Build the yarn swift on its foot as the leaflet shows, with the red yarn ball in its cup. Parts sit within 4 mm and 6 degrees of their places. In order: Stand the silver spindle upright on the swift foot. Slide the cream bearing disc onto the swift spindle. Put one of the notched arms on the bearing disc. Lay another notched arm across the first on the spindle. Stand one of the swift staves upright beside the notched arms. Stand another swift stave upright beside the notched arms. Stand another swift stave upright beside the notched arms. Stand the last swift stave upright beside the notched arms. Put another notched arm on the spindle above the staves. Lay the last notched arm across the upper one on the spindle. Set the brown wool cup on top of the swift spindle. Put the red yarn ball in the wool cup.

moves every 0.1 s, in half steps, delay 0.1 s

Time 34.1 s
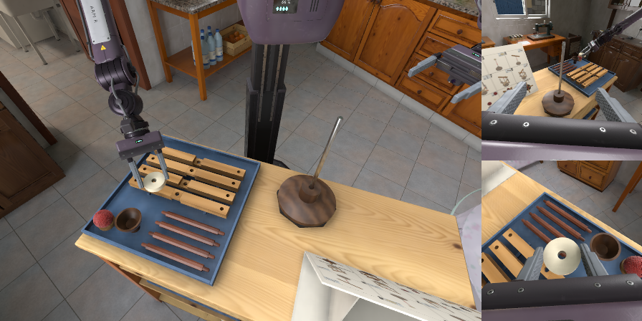C550 R449636344532571437411500455057e405536440 L616584382413526457456500590110e660533488

R612436497500474500500
R611436495500474498500
R612438497500474498500
R612438497500474500500
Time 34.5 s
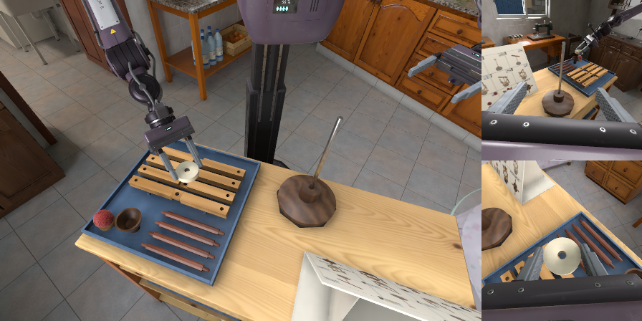C550 R474622343545570445422500437057e405536437 L616584382413526457456500590110e660533488

R610438500500474500500
R610436500500474500500
R611436502500476500500
R611436502500478498500e523514414
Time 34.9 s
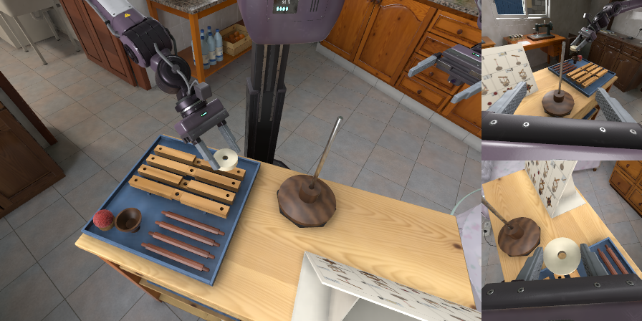C550 R499609343554571454436500423057e407541426 L616584382413526457456500590110e660533488

R609436504500480498500 Le502506502
R607436504500486500500
R608438508500490500500
R606438509500494500500
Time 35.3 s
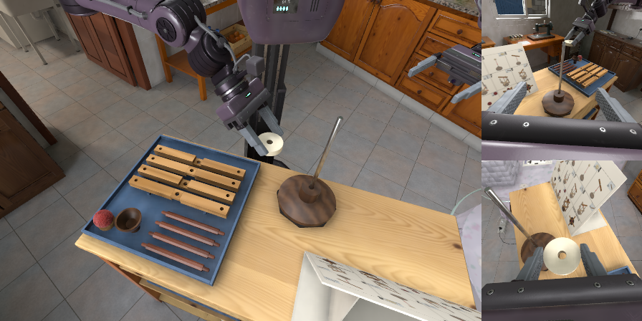C550 R523595343560570462447500415057e413543407 L616584382413526457456500590110e660534488

R605438513
R600440520500498500500e578472412
R591446526
R572464530
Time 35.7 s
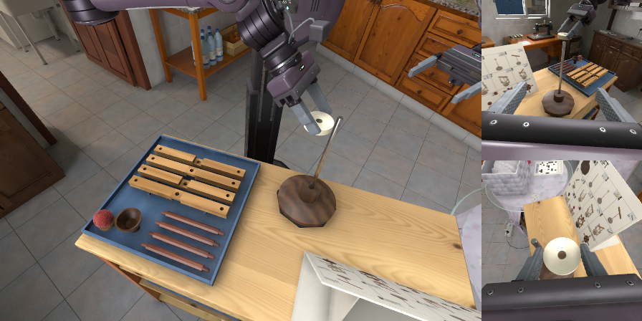C550 R547582346561571464449500414057e429540386 L617584382413526457456500590110e660534488

R551482528
R527498523
R511508516
R502512510
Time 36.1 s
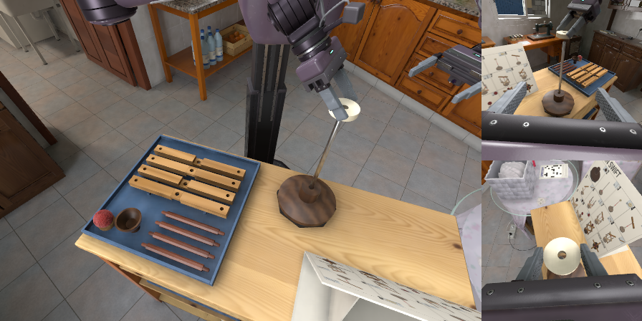C550 R557579352561571464449500414057e440536377 L617584382413526457456500590110e660533488

R499510504
hold
hold
hold
hold
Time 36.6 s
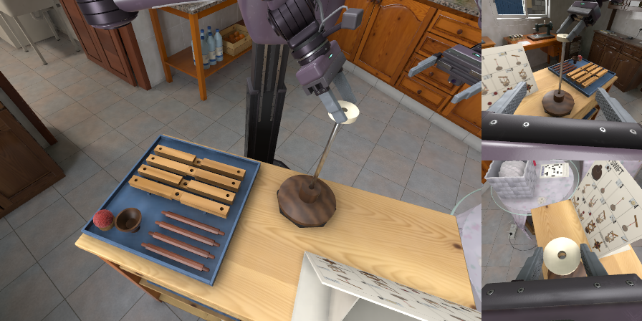C550 R558581352561571464449500414057e441538377 L617584382413526457456500590110e660533488

hold
hold
R494498501
hold
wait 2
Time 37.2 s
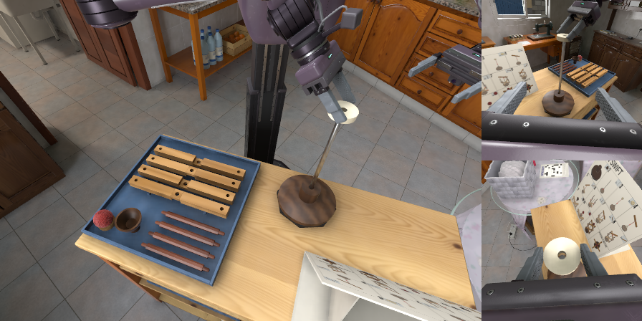C550 R557581352561571464449500414057e441538377 L617584382413526457456500590110e660533488

R496500503
hold
R496502503
R498506502
R498508502
R496508501
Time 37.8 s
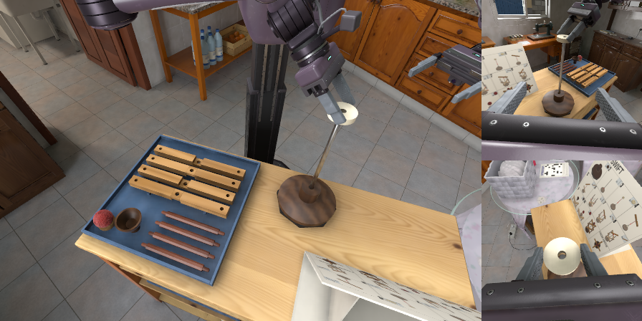C550 R557582352561571464449500414057e441538377 L617584382413526457456500590110e660533488

R496508501
R496508503
R498506502
hold
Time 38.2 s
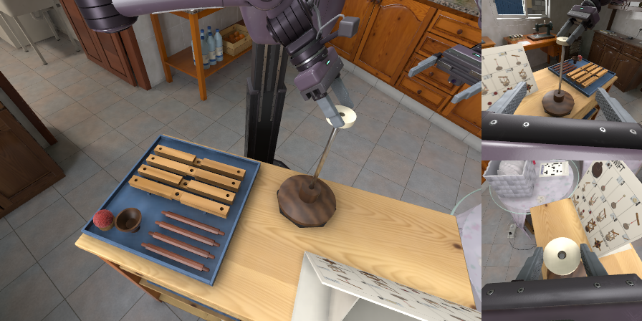C550 R557584352561570464449500414057e441540377 L617584382413526457456500590110e660533488

R496500503
R496500503
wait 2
R496508503
R496518503
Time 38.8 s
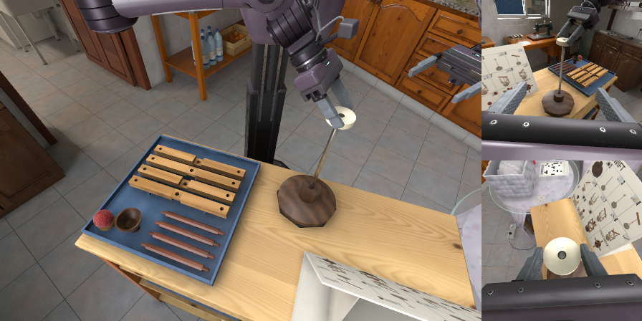C550 R557585352561570464449500414057e440540377 L617584382413526457456500590110e660533488

R496534503
R498548502
R498564500
R496576503
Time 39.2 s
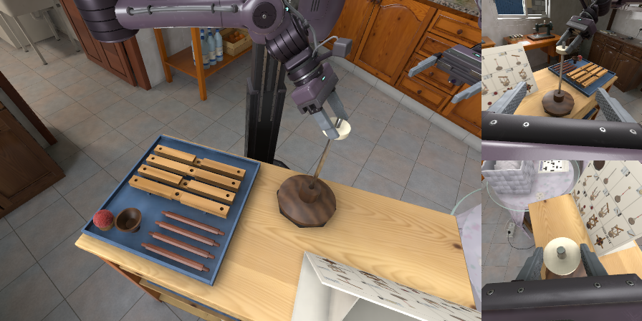C550 R558596352561571464449500414057e440546378 L617584382413526457456500590110e660533488

R496582503
R496582503e500536508
R496582503e502534508
R498582502e504538507
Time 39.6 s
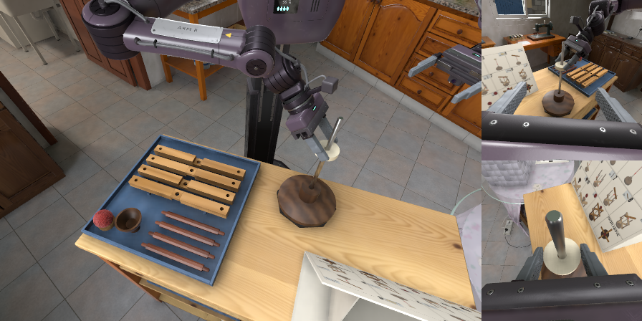C550 R557613352561571464449500414057e439553380 L617584382413526457456500590110e660534488

R498582502
R496582503
R496580503
R496578503
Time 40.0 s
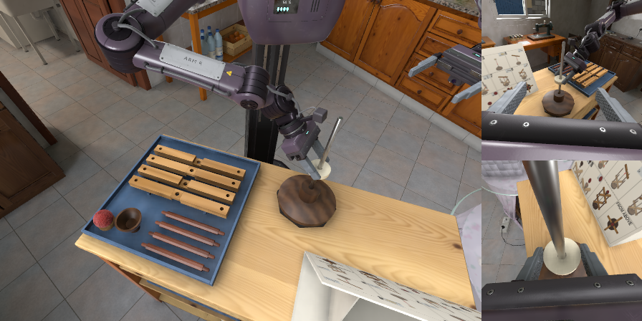C550 R557632352561571464449500414057e440561381 L617584382413526457456500590110e660534488

R496568503
R496556503
R498540502
R498526502
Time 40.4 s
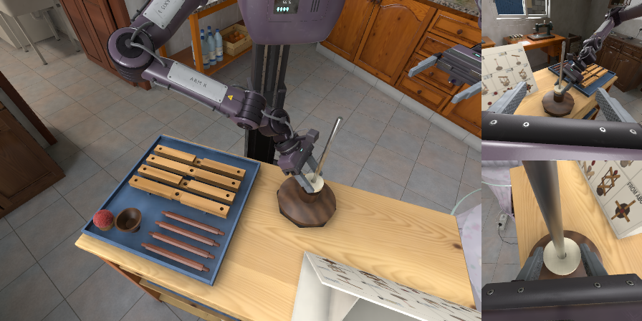C550 R557646352561571464449500414057e442569383 L617584382413526457456500590110e660534488

R496516503
R496508501
R498502502
hold
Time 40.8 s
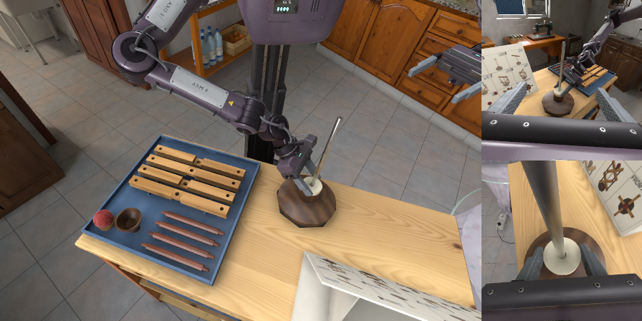C550 R557649352561570464449500414057e443571383 L617584382413526457456500590110e660534488

hold
hold
R498500502500500500515
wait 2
R498498500
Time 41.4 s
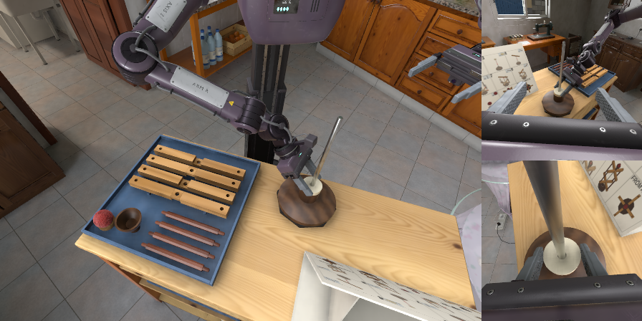C550 R557650352561570463449500414062e444571383 L617584382413526457456500590110e660534488

hold
hold
R493496506
R486492509
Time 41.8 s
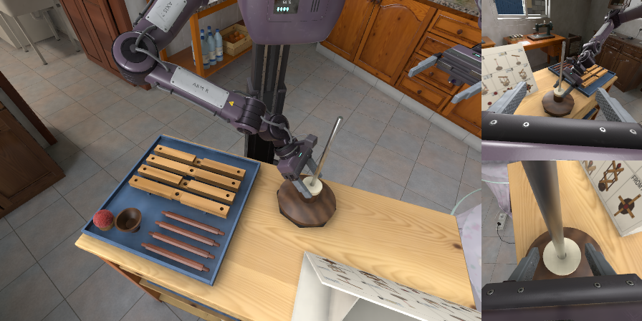C550 R557650352561571464449500414072e444571383 L617584382413526457456500590110e660534488

R475486515
R465480519
R448480527500500502500
R432482535501498504500e447466529
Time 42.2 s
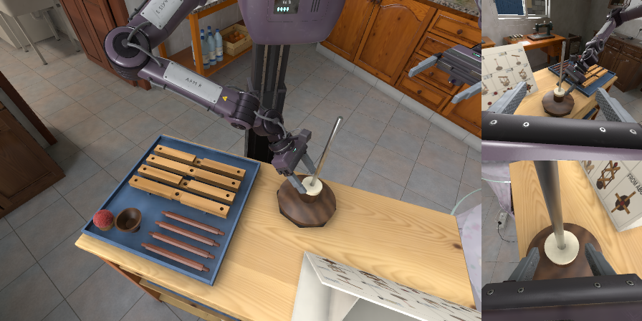C550 R553647355561571463449500414072e438568386 L617584382413526457456500590110e660534488

R416486538503496504500
R402492541503494505500
R388500543504494509500
R381504545506492509500
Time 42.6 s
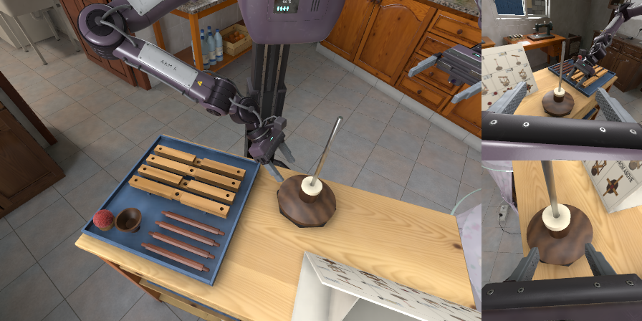C550 R534644363559573466451499413072e424560396 L617584382413526457456500590110e660533488

R379508545506492511500
R378508543504492511500
R379510545506492511500
R379510545506492511500
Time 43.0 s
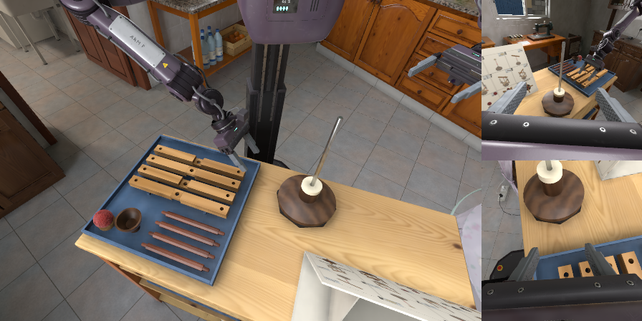C550 R508645372554579472456499410072e410549416 L616584382413526457456500590110e660534488

R378508543504492511500
R378508543504492511500
R379510545506492511500e495464577
R384508542506492509500e500472571
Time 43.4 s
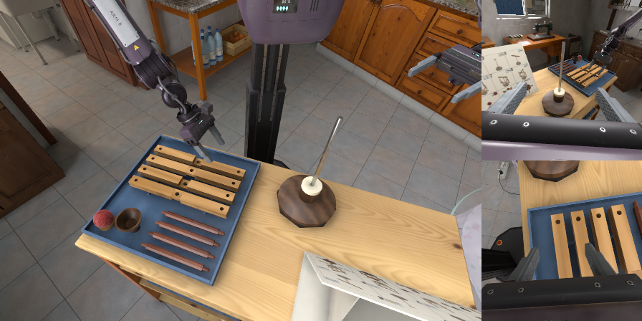C550 R480647382549585478462499408072e405538436 L616584382413526457456500590110e660534488

R399506537504494507500e505476552
R415506534504496507500
R441504522503496505500
R466504513503498504500
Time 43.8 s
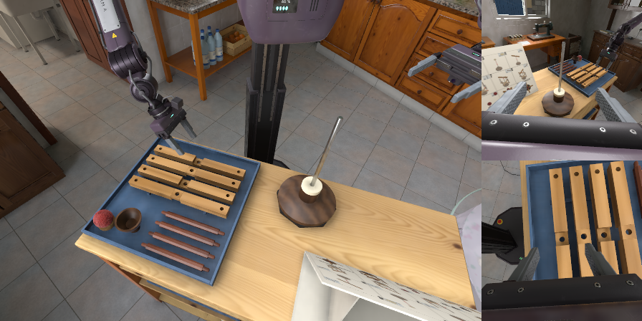C550 R458649390544588483466499406072e406532449 L616584382413526457456500590110e660534488

R485502505
R494500501500500502500
hold
hold
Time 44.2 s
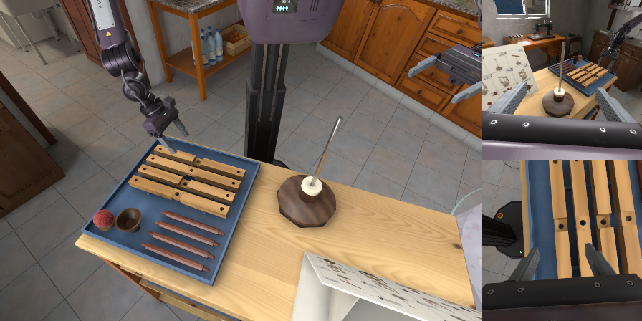C550 R453649391543589485467500406072e406531450 L616584382413526457456500590110e660534488

hold
hold
R502500502
R505500503
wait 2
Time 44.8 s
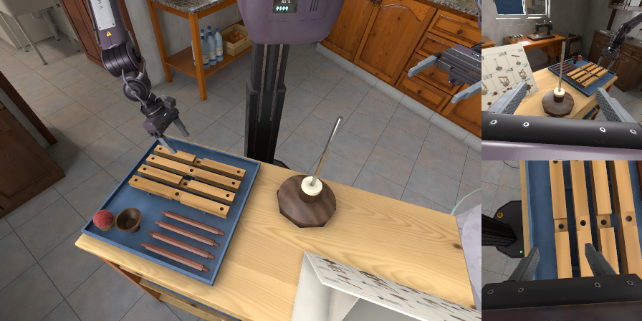C550 R453649392543589485467500406072e406531450 L616584382413526457456500590110e660534488

hold
R498502500500500500465
R498506500
R500510502
R500514502
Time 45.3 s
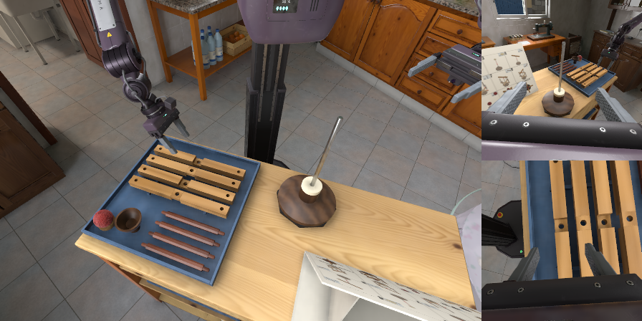C550 R453650392543589485467500406072e406531449 L616584382413526457456500590110e660534488

R500520502
R498526502
R498528500
R500528502
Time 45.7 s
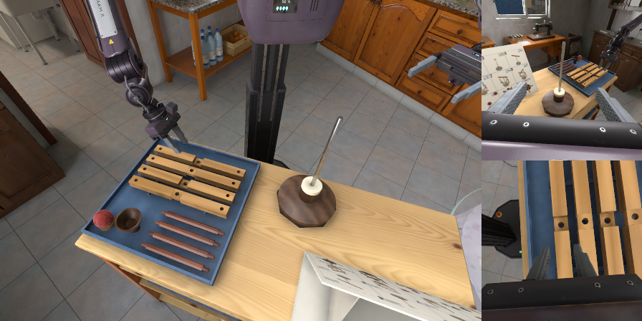C550 R453655392543589485467500406037e406533445 L616584382413526457456500590110e660534488

R499532504
R498532502
R500532500
R500530500
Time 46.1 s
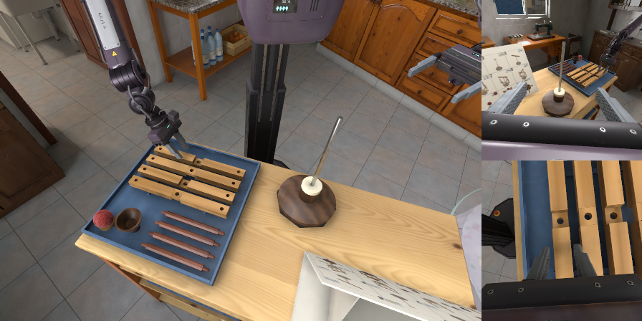C550 R453662392543589485467500406037e405536439 L616584382413526457456500590110e660534488

R498526502
R498520502
R500512502
R500506502
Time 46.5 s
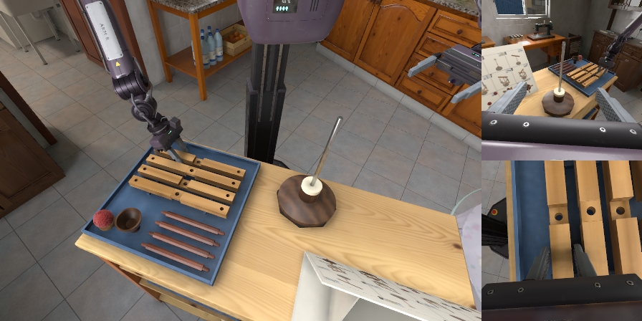C550 R453668391543589485467500406037e406539434 L616584382413526457456500590110e660534488

R500502502
hold
hold
R500498502500500500463
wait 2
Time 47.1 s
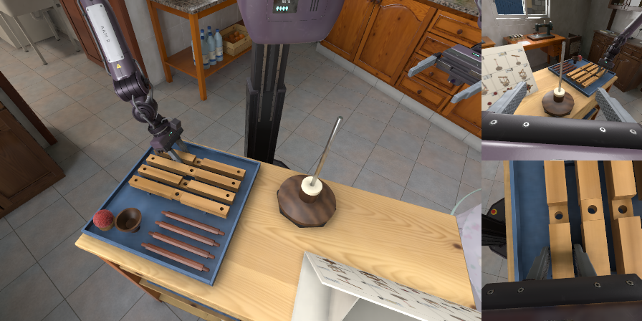C550 R453669391543589485467500406037e406540434 L616584382413526457456500590110e660534488

hold
hold
hold
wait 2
R500494502
